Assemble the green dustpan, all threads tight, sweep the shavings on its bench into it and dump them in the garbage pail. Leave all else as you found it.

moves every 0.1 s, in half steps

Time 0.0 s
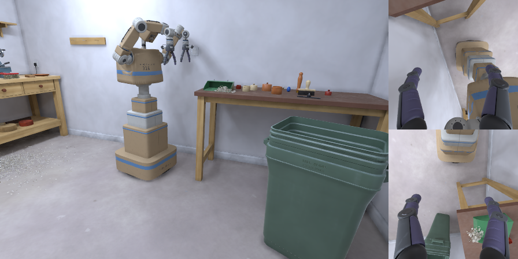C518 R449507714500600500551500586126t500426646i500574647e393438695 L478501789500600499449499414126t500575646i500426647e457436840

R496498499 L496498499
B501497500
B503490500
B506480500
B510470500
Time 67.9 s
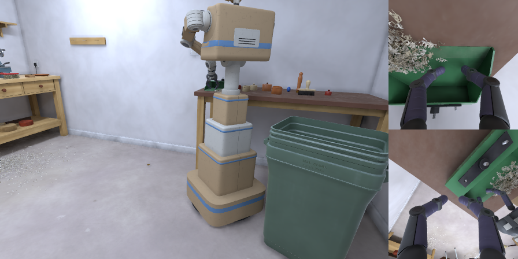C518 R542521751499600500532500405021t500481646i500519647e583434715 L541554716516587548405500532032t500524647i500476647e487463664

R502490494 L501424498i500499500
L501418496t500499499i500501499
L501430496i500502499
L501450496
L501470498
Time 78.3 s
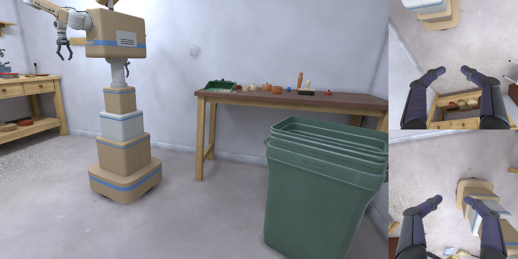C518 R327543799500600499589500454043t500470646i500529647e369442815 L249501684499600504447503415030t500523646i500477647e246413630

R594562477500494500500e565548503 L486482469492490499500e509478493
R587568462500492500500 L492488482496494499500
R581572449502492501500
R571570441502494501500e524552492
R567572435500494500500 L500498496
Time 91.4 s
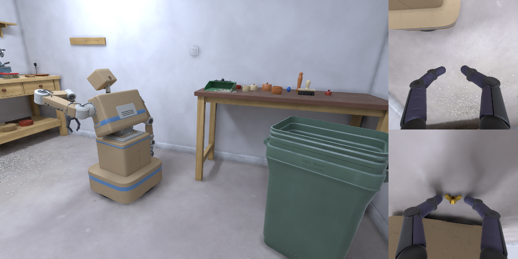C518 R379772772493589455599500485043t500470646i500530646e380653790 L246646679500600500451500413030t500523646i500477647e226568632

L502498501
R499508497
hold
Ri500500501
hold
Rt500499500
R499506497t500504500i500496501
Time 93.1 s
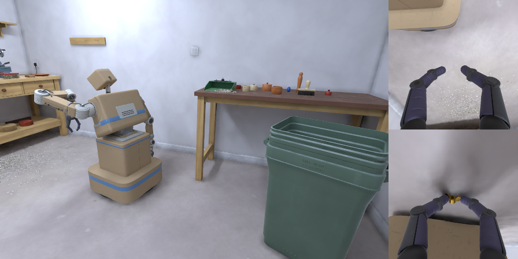C518 R379771772493589455599500485021t500483646i500521647e380652791 L246646679500600500451500413030t500523646i500477647e226568632

Rt500505500i500501500
R501496498t500502499i500497499
Rt500505497i500491497
R500496500t500508496i500483494
Rt500511496i500483494
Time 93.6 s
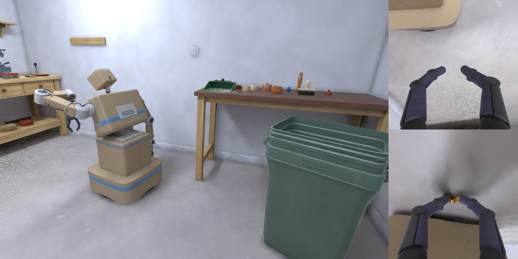C518 R379771772493589455599500485018t500484646i500519646e381652791 L246646679500600500451500413030t500523646i500477647e226568632

Ri500485495
Rt500512495
hold
hold
R500492500
R500488500
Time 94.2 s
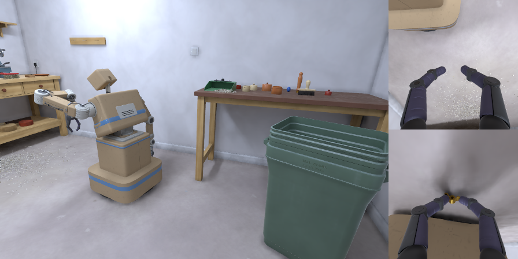C518 R379770772493589455599500485018t500484646i500519646e381651792 L246646679500600500451500413030t500523646i500477647e226568632

R500484500
R500482500
R500480500
R501480498
R500480500
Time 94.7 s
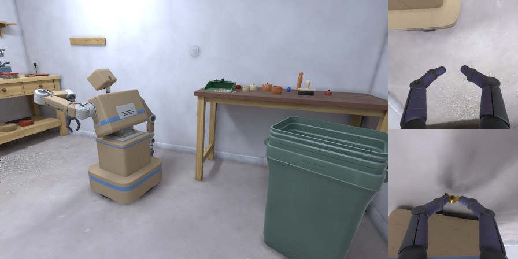C518 R379766772493589455599500485018t500484646i500519646e385647796 L247646679500600500451500413030t500523646i500477647e226568632

R500482500
R501486498
R502488501
R500492500
hold
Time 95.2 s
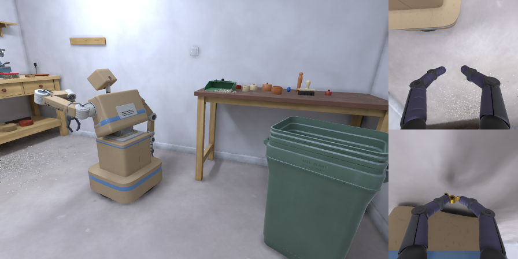C518 R379764772493589455599500485018t500484646i500519646e387644798 L247646679500600500451500413030t500523646i500477647e226568632

R500496500
hold
hold
R499484497507500498500t500511495i500488496
R498468493516500497500i500489497
R496452488523500496500t500510496
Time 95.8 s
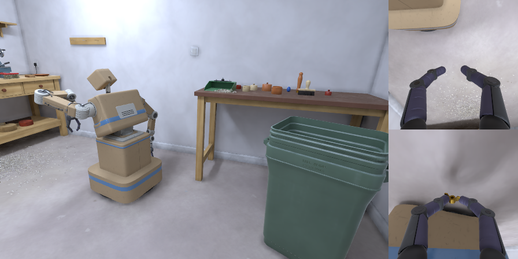C518 R379760771495592462599500485018t500484646i500519646e390640801 L247646679500600500451500413030t500523646i500477647e226568632

R494444487527500495500i500490497
R495440485529500496500t500509496
R495440483529500496500
R495442483529500496500i500490497
R497444486527500495500
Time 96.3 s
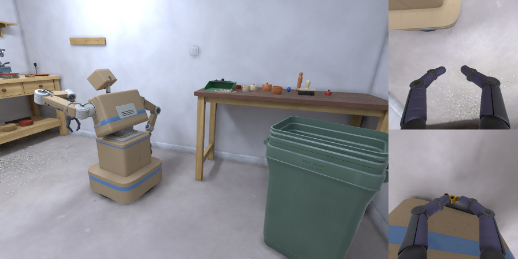C518 R378744768499599489599500485018t500484646i500519646e397629805 L247646679500600500451500413030t500523646i500477647e226568632

R498456489522500498500
R498472493515500499500
R500482496509500499500
R499488497505500498500
hold
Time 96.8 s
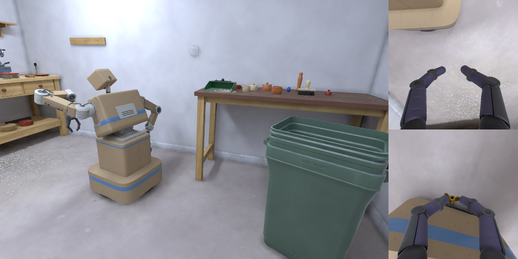C518 R377738767501600499599499485018t500484646i500519646e399628805 L247646679500600500451500413030t500523646i500477647e226568632

R501496498502500501500
R501498498t500508497i500491497 L501498498
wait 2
Rt500509497
R500496500 L501496498
R500492500 L501490498
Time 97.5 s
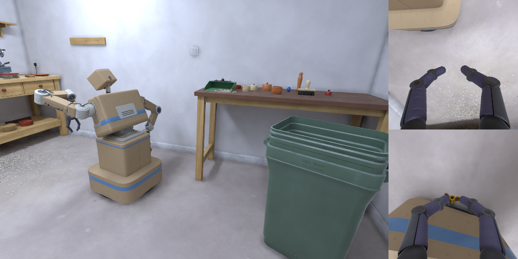C518 R377738767500600500599500485018t500484646i500519646e400628804 L246646679500600500451500413030t500523646i500477647e226568632

R497484501e503488499 L501484498e503488499
R498478499e503478497 L501478498501500503500e504480500
R500472500e504474495 L503472499e506472500
R500468500e503470497 L503466499e507470498
R500460500e503464497 L501460498e508466496
